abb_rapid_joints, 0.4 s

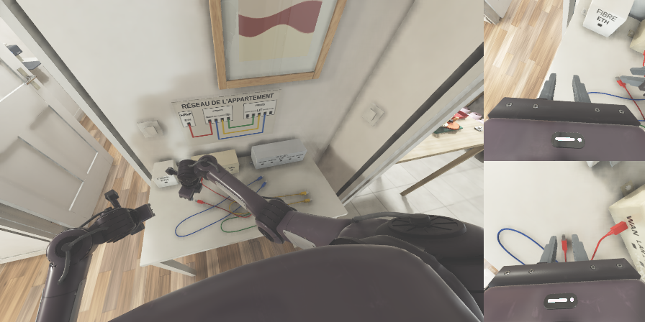R joints 31 -11 -29 59 -50 -77 24, 524 85 66, 11 14 -98, 83 -55 1, 27. L joints -10 25 1 122 -62 -74 88, 447 261 145, 48 12 -87, 24 -97 0, 30. Torso joints 854. Base. Head -18 51. Camera 127 -22 739, 60 -20 -78, -31 -95 0
T_ROB_R: MoveAbsJ [31.2,-10.8,-28.8,58.7,-49.6,-76.9,23.7], vmax, fine, tool0;
T_ROB_R: g_MoveTo 27.1;
T_ROB_L: MoveAbsJ [-9.6,25.4,1.4,122.0,-61.8,-74.2,88.1], vmax, fine, tool0;
T_ROB_L: g_MoveTo 30.3;
Set_torso [854.2];
Set_base [0.0,0.0,0.0];
Set_head [-18.1,51.0];

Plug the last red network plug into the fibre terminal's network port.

T_ROB_R: MoveAbsJ [32.0,-9.6,-32.5,55.0,-46.1,-72.1,22.2], vmax, fine, tool0;
